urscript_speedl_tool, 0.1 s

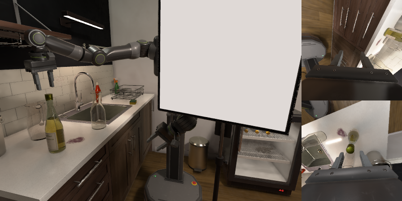R -492 108 731, -7 99 15, -42 11 -90, 50. L 13 388 686, -65 69 32, -73 -68 0, 55. Camera 1359, 0 24 97, 100 1 0

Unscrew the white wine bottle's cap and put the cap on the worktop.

speedl(in_tool([-0.023, -0.003, 0.012, -0.12, 0.24, 0.62]), a=5) # right
rq_move(139) # right
speedl(in_tool([0.000, 0.000, 0.000, 0.00, 0.00, 0.00]), a=5) # left
rq_move(128) # left
